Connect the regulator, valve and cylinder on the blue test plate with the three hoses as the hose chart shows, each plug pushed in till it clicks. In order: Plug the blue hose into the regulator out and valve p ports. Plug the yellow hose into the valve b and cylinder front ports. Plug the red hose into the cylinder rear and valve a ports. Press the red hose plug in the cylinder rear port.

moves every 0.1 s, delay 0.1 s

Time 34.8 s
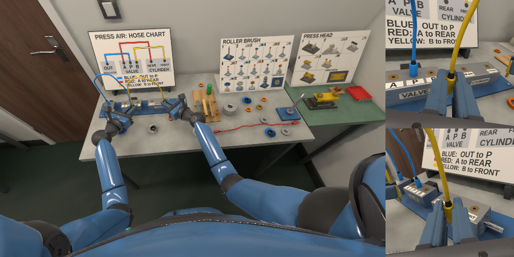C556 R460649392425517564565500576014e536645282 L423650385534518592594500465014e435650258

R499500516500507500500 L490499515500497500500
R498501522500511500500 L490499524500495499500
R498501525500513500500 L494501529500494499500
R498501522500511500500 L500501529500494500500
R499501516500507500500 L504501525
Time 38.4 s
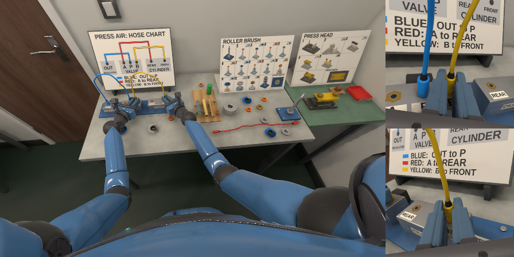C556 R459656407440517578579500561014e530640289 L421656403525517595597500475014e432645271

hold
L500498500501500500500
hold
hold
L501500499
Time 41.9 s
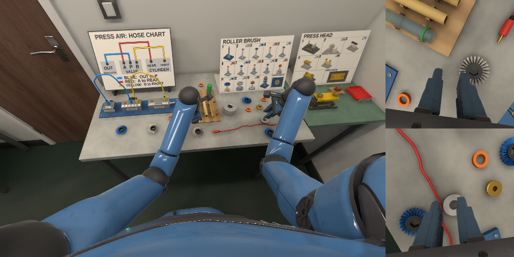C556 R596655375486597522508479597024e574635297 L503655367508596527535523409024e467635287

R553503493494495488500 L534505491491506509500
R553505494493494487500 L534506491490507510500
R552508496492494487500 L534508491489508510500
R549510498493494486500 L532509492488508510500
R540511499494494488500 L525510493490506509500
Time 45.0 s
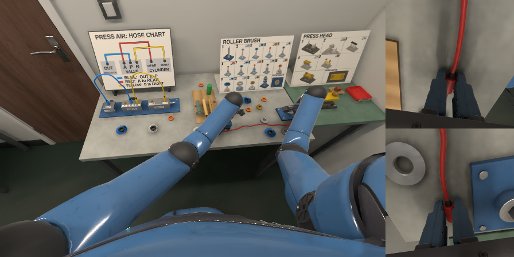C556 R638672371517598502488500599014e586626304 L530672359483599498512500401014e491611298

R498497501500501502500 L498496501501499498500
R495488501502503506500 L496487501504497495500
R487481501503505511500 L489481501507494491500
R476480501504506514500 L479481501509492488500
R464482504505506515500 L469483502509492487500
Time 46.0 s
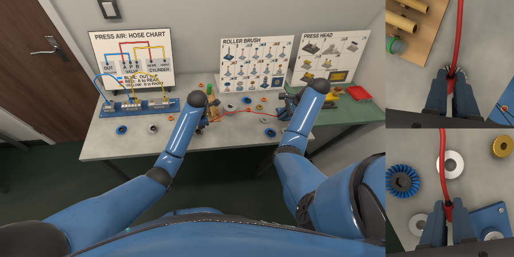C556 R610660375482598513507488599013e582629302 L507659362513597521534515407014e467636285

R443491507504505513500 L456491505508494490500
R442491507504505513500 L457491506508493490500
R443492506503505512500 L459492506507494490500
R443493506503504512500 L460493506507494491500
R443493506504504512500 L460493506508494491500
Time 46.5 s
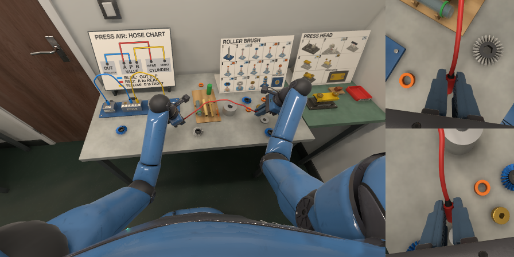C556 R579655379462590522519484597013e572635298 L483655365528589536548520414014e452643277

R444493506504505512500 L461493506508494490500
R444494506504505512500 L462494506507494490500
R444494506504505512500 L463495506507494491500
R445495506503505512500 L464495507507494491500
R444496506503504512500 L465496507507494491500
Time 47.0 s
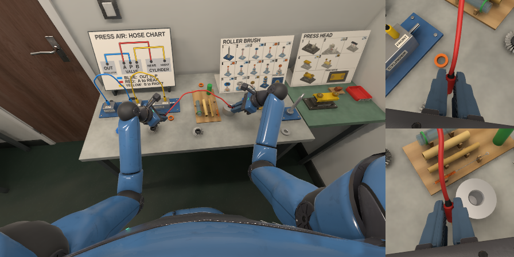C556 R548652382446578532532483593013e562640293 L462651369539576552561521424014e442647270

R444496505504504511500 L466496507507494491500
R445496505504505511500 L466496506507494491500
R446497505504505511500 L466497506507494491500
R445497505504505511500 L467497507507494491500
R445497505504504511500 L469497507506495492500
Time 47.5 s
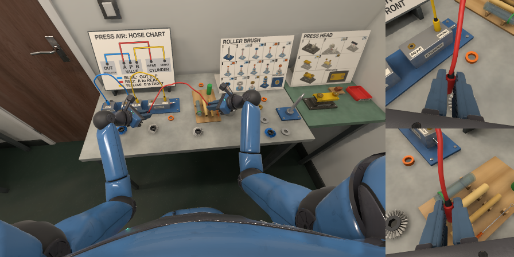C556 R517650385434563542543485589013e552644287 L442649372544561565573518434014e436648265

R446498505503504511500 L469498507506495492500
R446499505503505510500 L469498508507494491500
R446499504504505510500 L470499508507494491500
R446499504504504510500 L471499507506495492500
R446500504504504510500 L471499507506495492500
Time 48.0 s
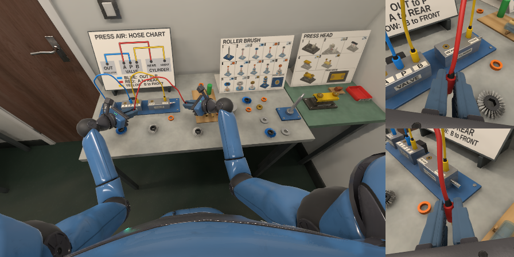C556 R486649388427546551553490584013e544646283 L425648377546545577582513444014e431648264

R446500504504505511500 L473500507507494491500
R446500504504505511500 L475501508507494491500
R446501503504505511500 L478500508507494491500
R447502503504505512500 L482501508508493490500
R456502502503504510500 L487502506506494492500
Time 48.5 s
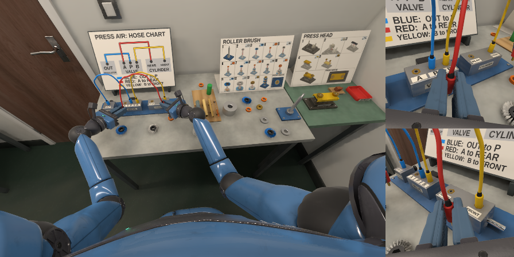C556 R456649390425527560561497579013e534644283 L411648381544527586588504454014e427647264

R470503501502503505500 L492503504503497496500
R483503500 L496502503
L499501501501500499500
R499500500
R500499500
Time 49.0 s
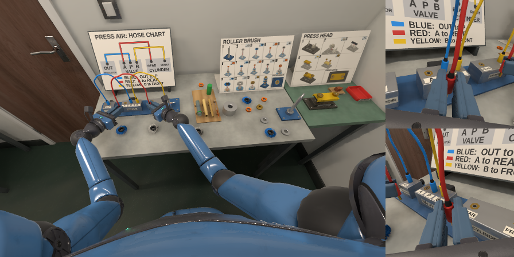C556 R441651391425518564565500576013e528642285 L406649384541517590591500459014e426647264

hold
hold
R500499507500501500500 L499500508
R499498514501502501500 L498500517
R498499520501504501500 L497500525
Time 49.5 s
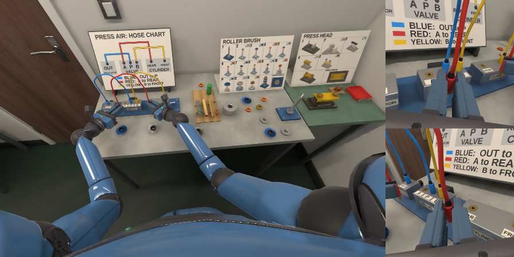C556 R441650393426518565566500575013e527641287 L406650386541517590591500459014e426647266

R499500523501506500500 L496500528
R499500522500505500500 L496501527
R499500519500505501500 L497501524
R499500514 L498501517
R499501508 L499501510
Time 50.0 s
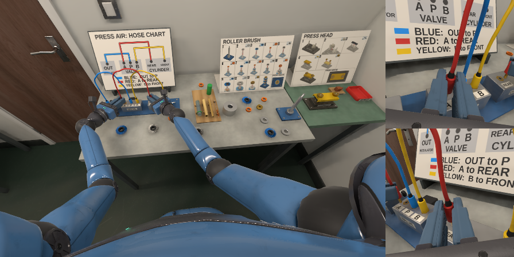C556 R440650404432516571572501569013e523636294 L404650400541517590591500458014e421640277

R500502503 L500502504
R501504500 L500503501
R501504500 L500504500
R500504500 L500504500
R500504500 L500505500
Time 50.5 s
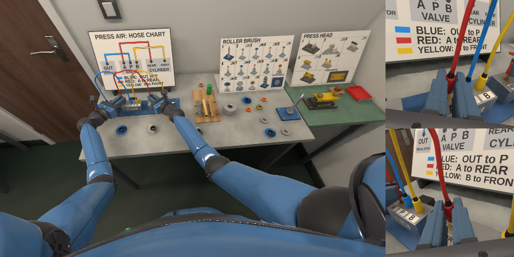C556 R440652405432516571572501569013e522634296 L404652402541517590591500459014e420639280

R500505500 L500505500
R500504500 L500504499
R500503500500500499500
L500503500
hold
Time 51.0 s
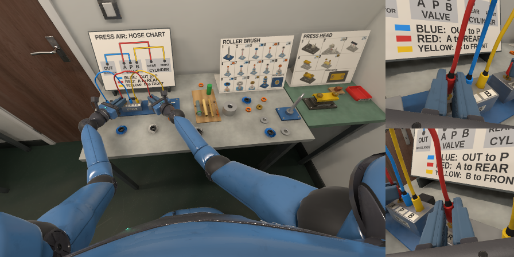C556 R440653406432516571572500569013e522634296 L404653402541516590591500459014e419639280

L500503500
R500507500 L500507500
R500511500 L500511500
R500514501 L500514500
R500515501 L500515500
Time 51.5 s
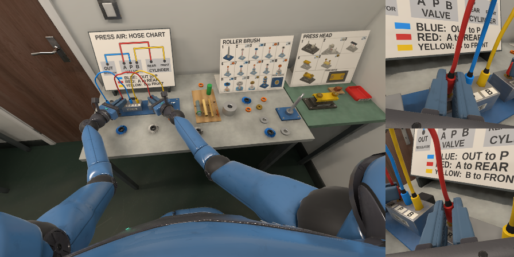C556 R440654406432515572572500569013e521634297 L404655403541516590591500459014e419639281

R500517501 L500517500
R500519501 L500519500497500501500
R500519501 L500518501
R500518501 L500514501
R499513501 L500510500
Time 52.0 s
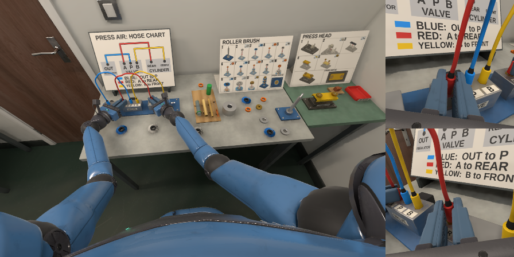C556 R439655407432513572572500569013e520633299 L403656403541514590591501459014e418638282

R499508501 L500505500
R500504501 L500502500
R500499501 L500499500
R500498501
hold
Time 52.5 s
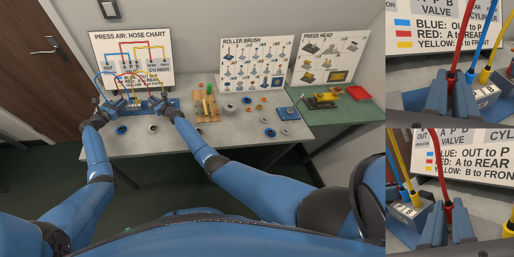C556 R440655405432516571572500569013e522634296 L404656402541517590591500459014e420639280

hold
R501498500501500500510 L500498500500500500510
hold
hold
L500499499
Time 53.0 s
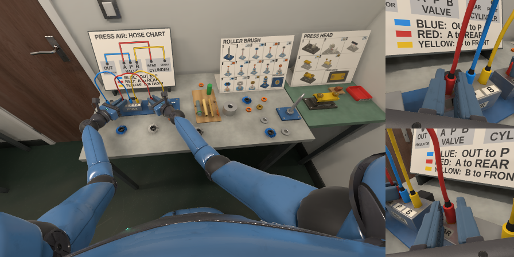C556 R440655405432516571572500569023e522634296 L404655402541517590591500459023e420639280

R501499498 L499501497
R508498490 L495499488
R515495481 L491495477
R521488472 L488487467
R523480467 L487480462
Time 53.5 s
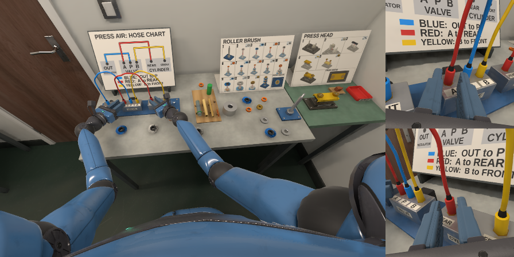C556 R445653400432516571572500569023e525638291 L401654395541517590591500459024e420641276

R521475466 L488475463
R517473469 L490473467
R511479478 L493478476
R506486486 L495485486
R502492493 L498493494
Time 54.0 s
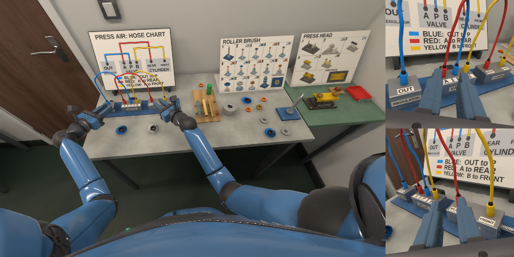C556 R454641385432516571572500569023e534647276 L395641378540517590591500459024e422646265

hold
hold
hold
R497505506
R494511512
R492516517
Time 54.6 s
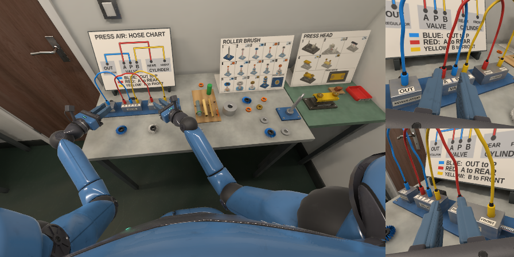C556 R454641384432516571572500569023e535647275 L395640377541517590591500459024e422646264

R491519519
R489519520
R488518520499501501500
R486516521
R484514521
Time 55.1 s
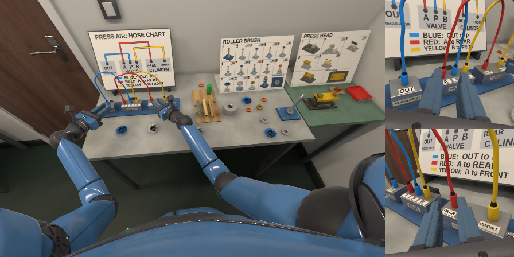C556 R448651395432516571572501569023e529643284 L395640377541517590591500459024e422646264

R484509519
R486505516
R490502511
R494501507
hold
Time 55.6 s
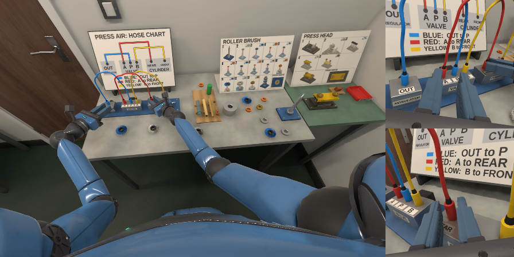C556 R441655404432516572573501569023e522635295 L395640377541517590591500459024e422646264

hold
hold
R500499500500500500477
hold
hold
hold
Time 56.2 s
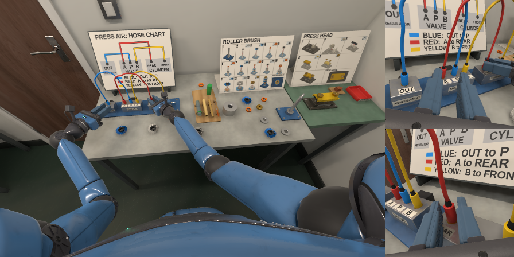C556 R440655405432516572573501569021e521634296 L395640377541517590591500459024e422646264

hold
hold
R500502500
R499506500
R499510500
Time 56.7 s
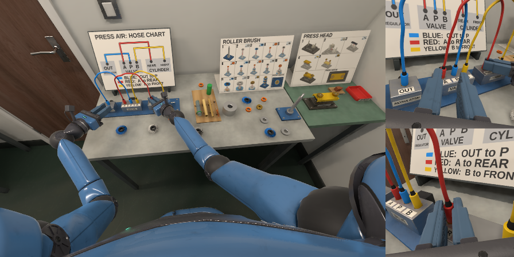C556 R440656406432515572573501569013e521634297 L395640377541517590591500459024e421646265

R500513500
R500514500
R499515500
R499516500
hold
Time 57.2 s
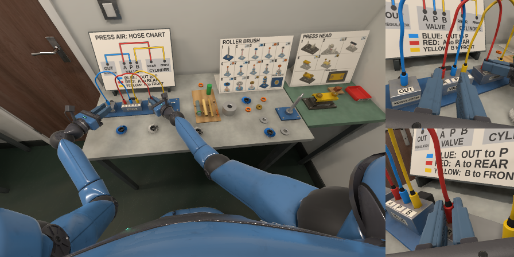C556 R439656407432513572573500568013e520633298 L395640378541517590591500459024e421646265

R499513500
R499507500
R499503500
R499499500
R500497500
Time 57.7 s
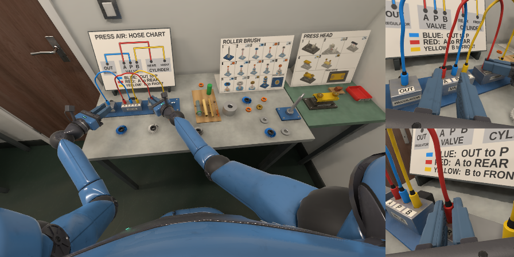C556 R440656405432515572573501569013e521634296 L395640377541517590591500459024e422646264

hold
hold
R500496500501500500510
hold
hold
hold
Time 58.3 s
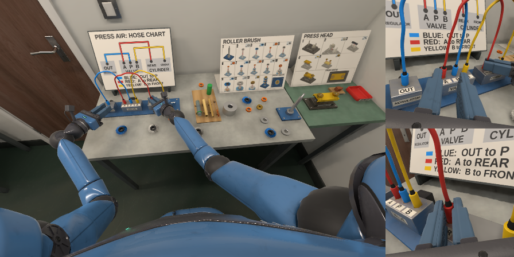C556 R440656405432516572573500569013e522634296 L395640377541517590591500459024e422646264

hold
R500502498
R501502497
R508499490
R516495480
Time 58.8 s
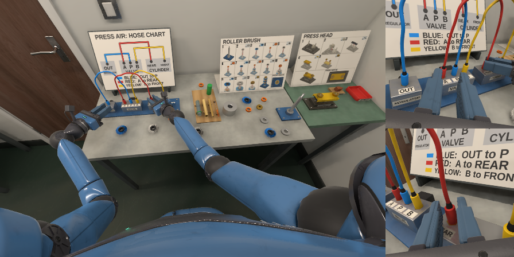C556 R440654405432516572573500569023e522634296 L395640377541517590591500459024e422646264

R522489472
R523481467
R520475467
R517473470
R511478477
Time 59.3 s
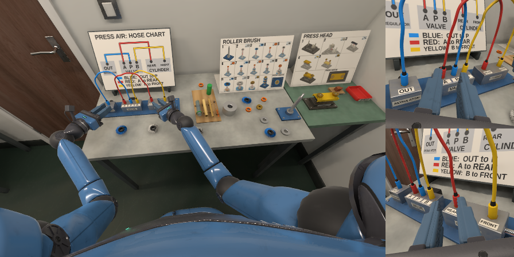C556 R451645389432516572573500569023e532645280 L395640377541517590591500459024e421646264

R506485486
R503492493
hold
hold
hold
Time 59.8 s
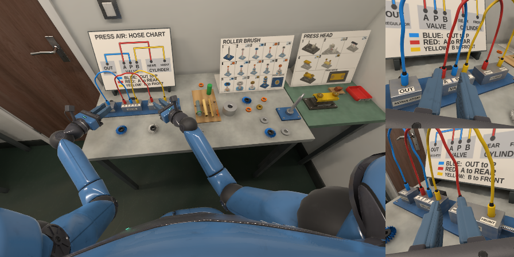C556 R454640383432516572573500569023e535647274 L395640377541517590591500459024e422646264

hold
hold
hold
hold
hold
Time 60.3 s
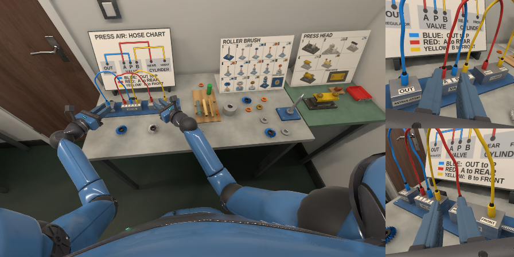C556 R454640383432516572573500569023e535647274 L395640377541517590591500459024e422646264

hold
hold
hold
hold
hold
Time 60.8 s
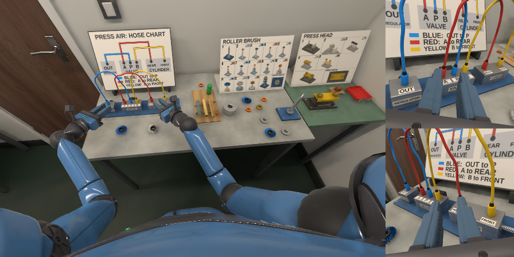C556 R454640383432516572573500569023e535647274 L395640377541517590591500459024e422646264

done
